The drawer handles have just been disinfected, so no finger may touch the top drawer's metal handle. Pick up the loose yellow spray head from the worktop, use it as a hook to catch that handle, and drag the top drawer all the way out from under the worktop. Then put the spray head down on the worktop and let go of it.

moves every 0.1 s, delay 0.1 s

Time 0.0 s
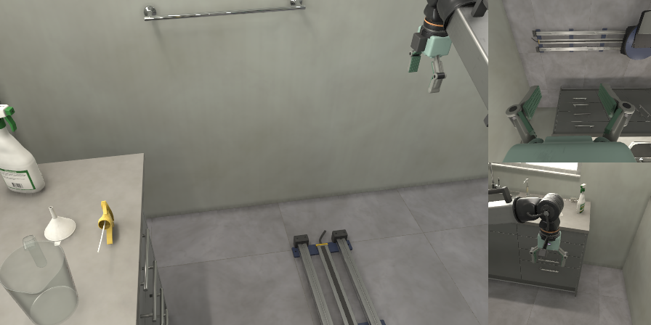C539 R610632497500600500518500402096e612582473

hold
R498500499
R495501498500501500500
R488501496500503500500
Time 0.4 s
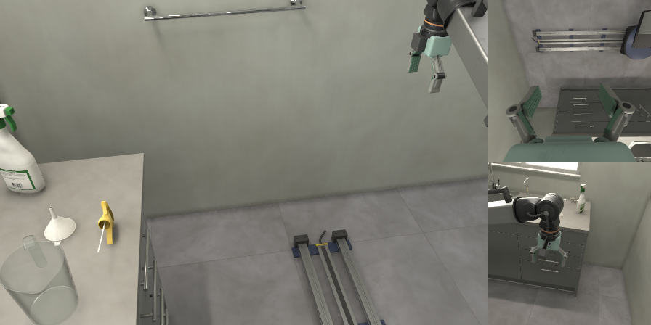C539 R610632497500600500518500402096e612582473

R479502493500505500500
R466503488500508500500
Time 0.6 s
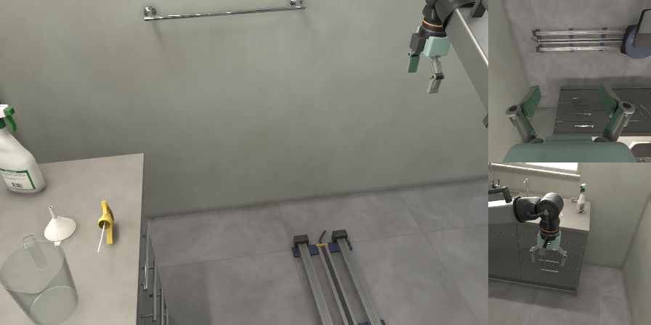C539 R609632497500600500517500401096e610582473

R455505484500510501500
R445505481501512501500
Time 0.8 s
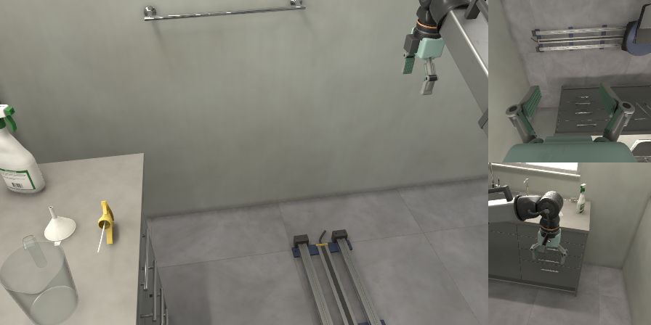C539 R604633495500600500513500401096e606583471

R438506479501514501500
R434506477501515501500
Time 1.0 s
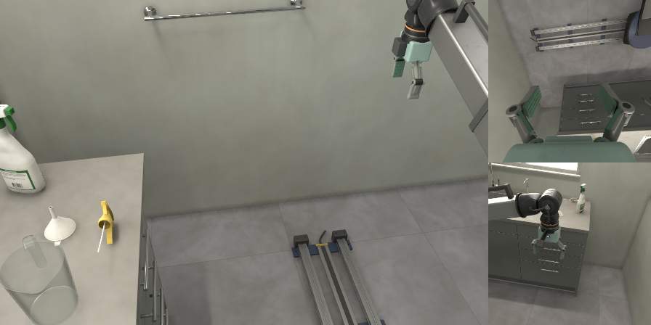C539 R595634492500600500506500400096e599583468

R433507476500515501500
R433507476500515501500
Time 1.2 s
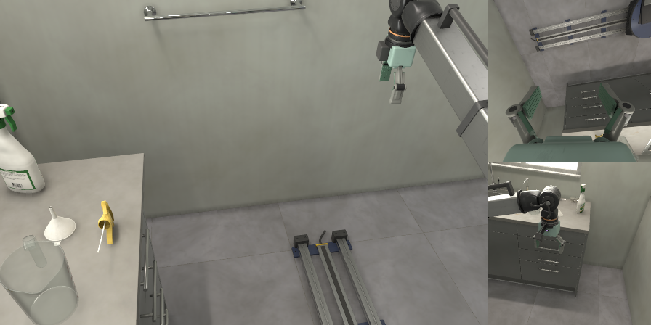C539 R585635488499600501498501400096e590584464

R432506476500515501500
R432506476500515501500
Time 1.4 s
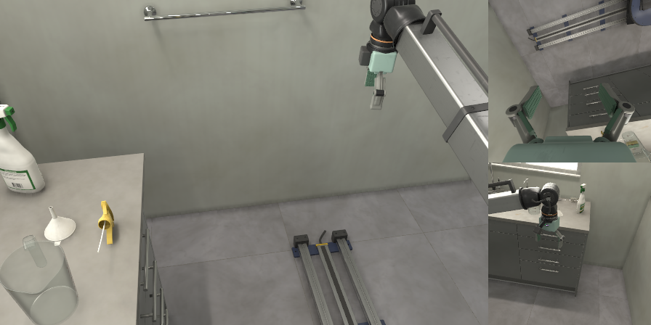C539 R574636484499600501489501401096e580586460

R432506476500515501500
R432506477501515501500
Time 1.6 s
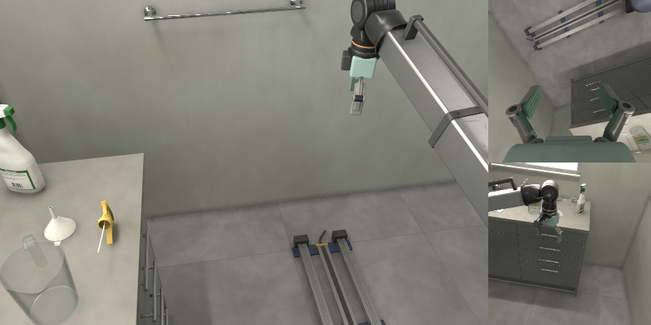C539 R563637480499600501481501402096e570586456

R432506477501515501500
R432506476500515501500
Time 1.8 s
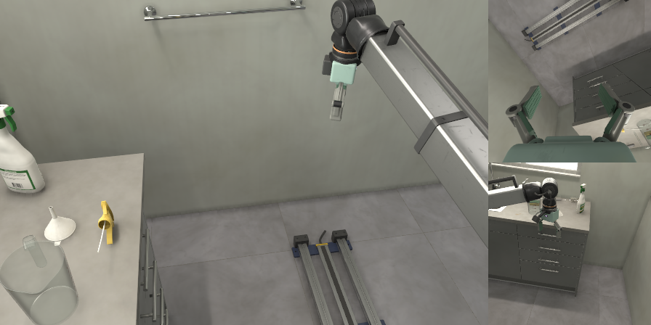C539 R551638476499600502472501404096e561587452

R433507476500516501500
R433507476500516501500
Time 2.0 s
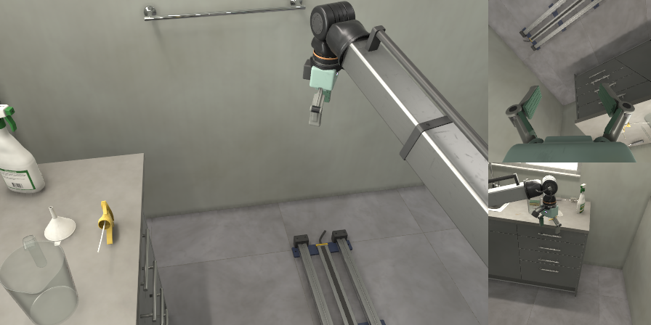C539 R540639472499600502464502407096e551588448

R432507476501515501500
R432507476501515501500
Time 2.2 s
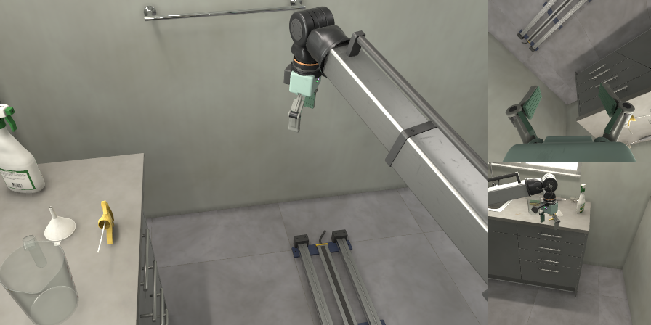C539 R529640468498600503455502411096e541589445

R432507476500515501473
R432506476500515501500
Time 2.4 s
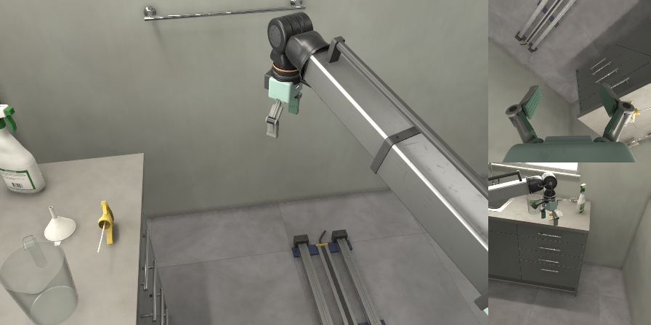C539 R518641464498600503448502415096e531590441

R432506477500515501500
R433506476500515501500
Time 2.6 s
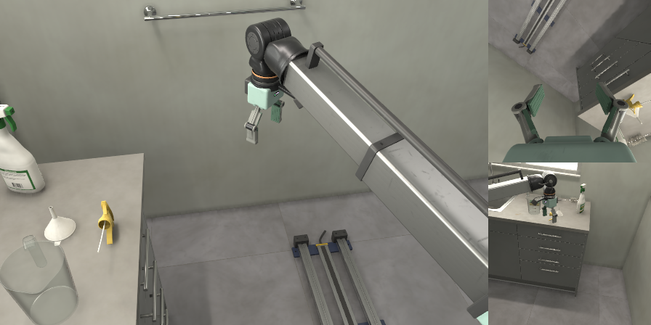C539 R507642459498600504441502420078e521591437

R433506476500515501500
R433506476501515501500
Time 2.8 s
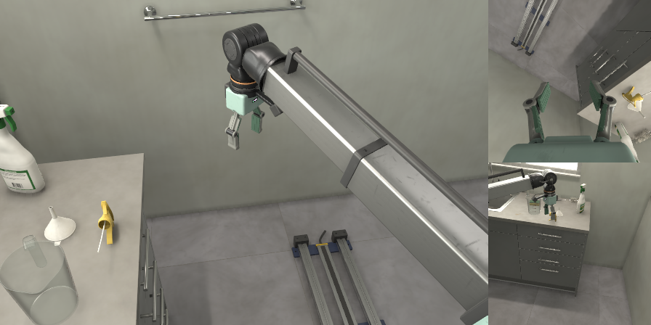C539 R496643455498600504434502425069e511592434

R432507476501515501500
R432507476501515501500
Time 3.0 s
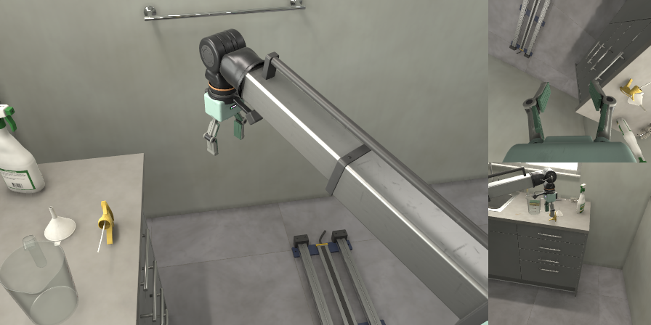C539 R485644451498600504428502431069e501593430

R432507477500516501500
R432507477500516501500
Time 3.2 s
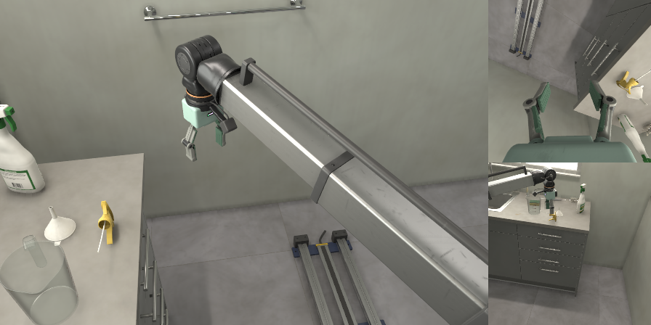C539 R474645447498600505422502438069e491594426

R433507477500515501500
R433509476500515501500
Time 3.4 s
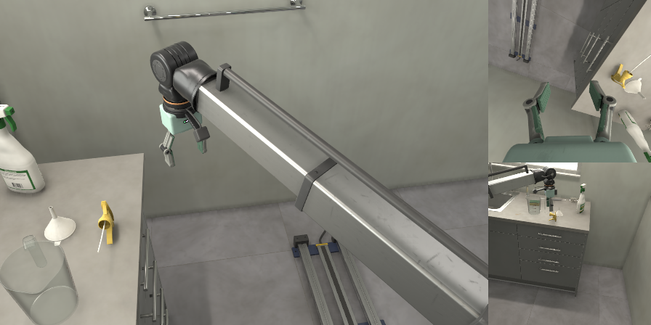C539 R463646443499600505416502445069e480595423

R435511476501515501500
R437517478501515501500
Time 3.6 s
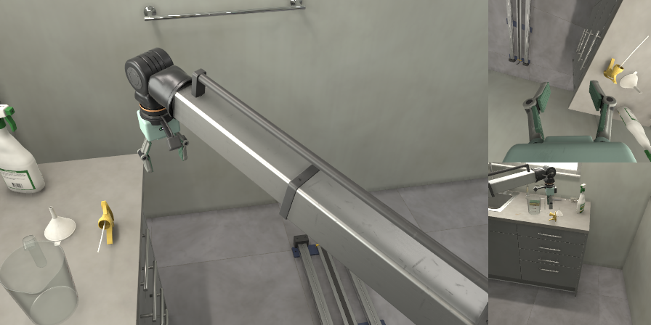C539 R451648439499600506412502453069e470596419

R439524479500515501500
R443530480500515501500
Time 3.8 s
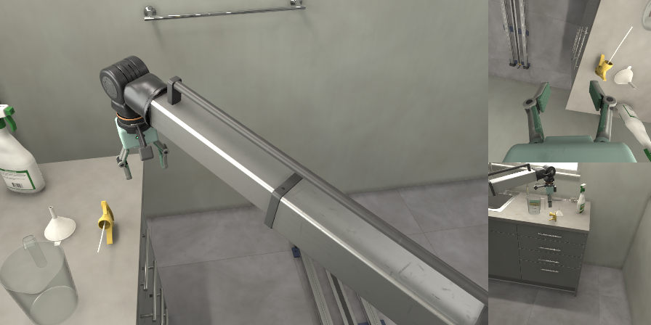C539 R441650435499600506408502461069e460598416

R447534482500514501500
R455533484501512501500
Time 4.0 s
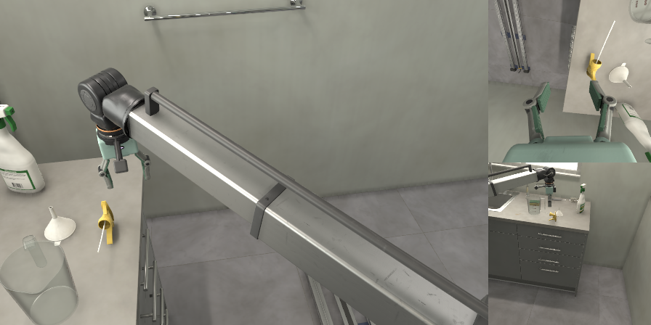C539 R431655432499600506405501469069e451602413

R463530487501510501500
R473522490500508501500
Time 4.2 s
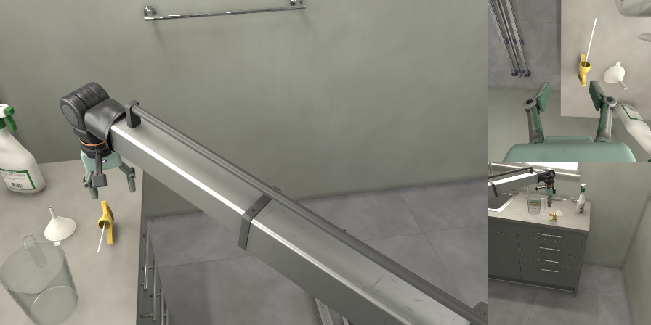C539 R423660429499600507403501476069e443607410

R483514493500505501500
R490508496500503501500
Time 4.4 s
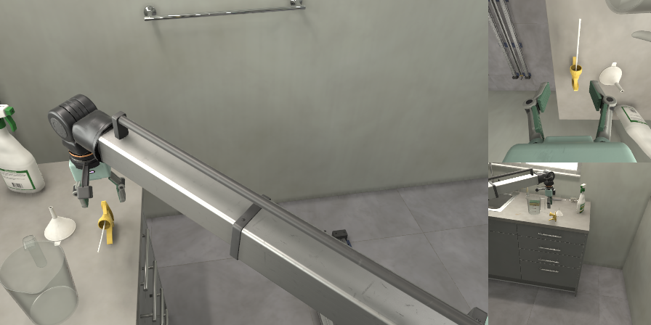C539 R418665427499600507402501481069e439611408

hold
hold
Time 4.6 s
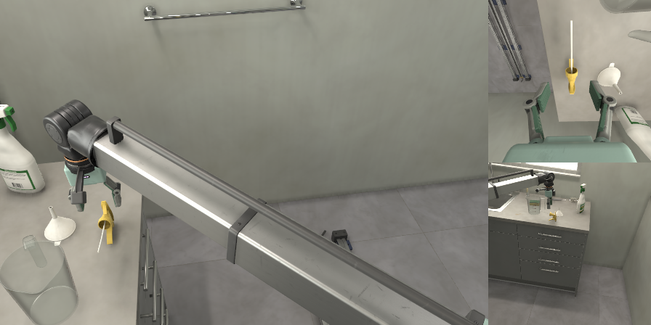C539 R416666426499600507401500483069e437612408

hold
hold
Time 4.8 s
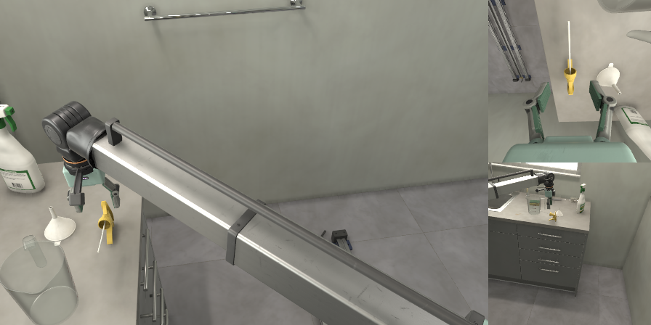C539 R415667426499600507401500484069e437613407

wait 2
R500504501500500500481
R499509502
R499518503
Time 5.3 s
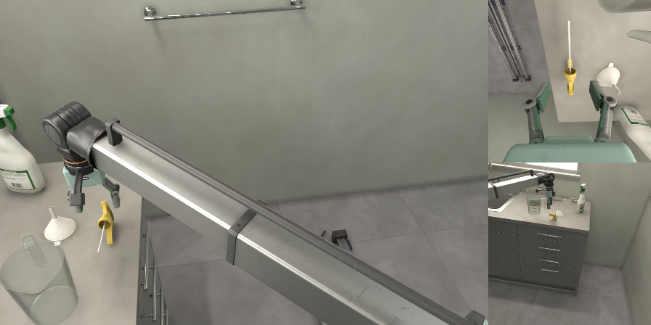C539 R416667426499600507401500484069e437613408

R498526504
R499531504
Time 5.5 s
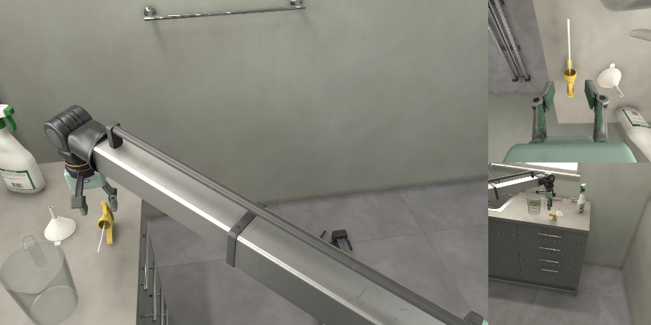C539 R415670426499600507401500484050e436615408

R499532503
R499529503
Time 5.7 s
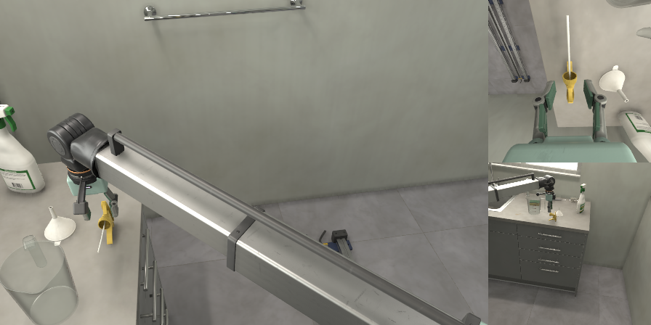C539 R415676427499600507401500484050e436619409

R500525502
R500519502
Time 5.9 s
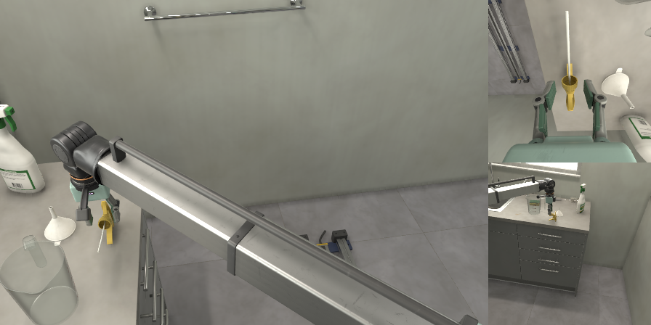C539 R415680428499600507401500484050e436624409

R500513501
hold
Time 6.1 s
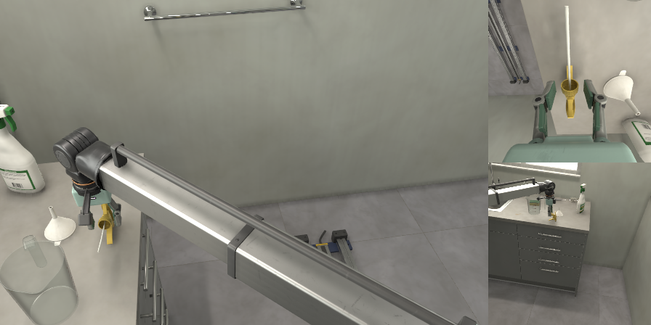C539 R415684428499600507401500484050e436627409

R500503500
hold
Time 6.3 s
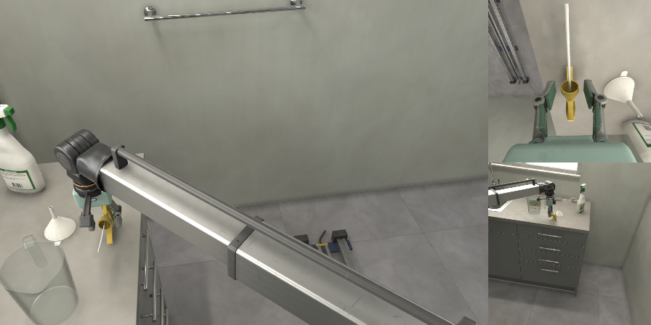C539 R415684428499600507401500484050e436629409

R500501500500501500460
R500500500500501500460
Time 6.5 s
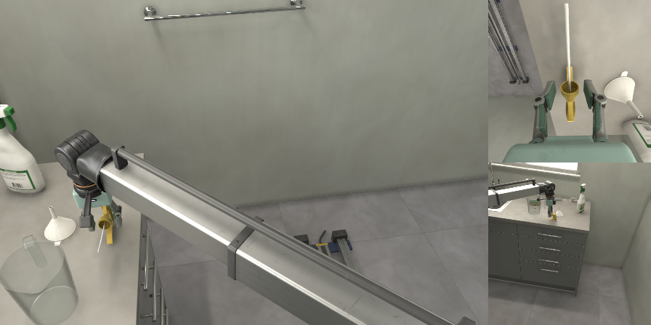C539 R415685428499600507401500484050e436629409

R500500500500500500460
hold
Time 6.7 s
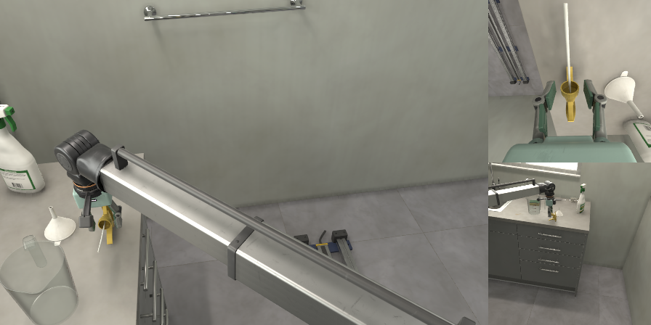C539 R415685428499600507401500484047e436629409

R500500500500500500461
hold
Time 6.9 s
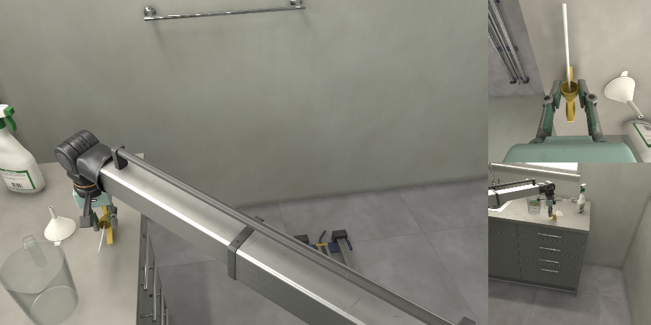C539 R415685428499600507401500484029e436629409

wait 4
R500498500
R501495500
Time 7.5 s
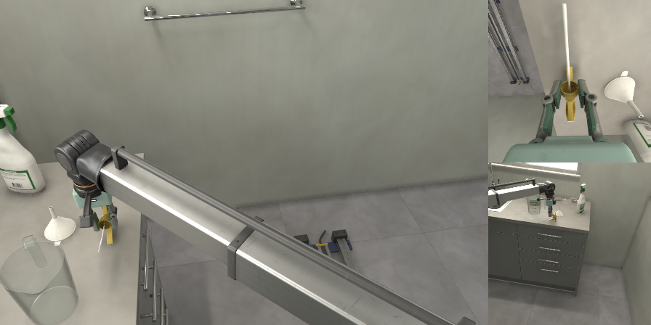C539 R415685428499600507401500484029e436629409

R505490501501499502500
R511486503503497505500
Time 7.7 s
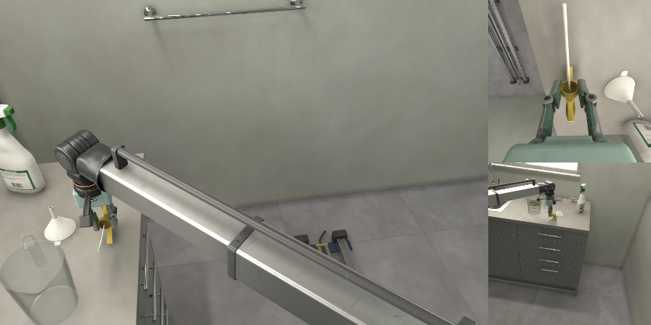C539 R415684428499600507401500484029e436628409

R522483506507495510500
R533481509511492514500
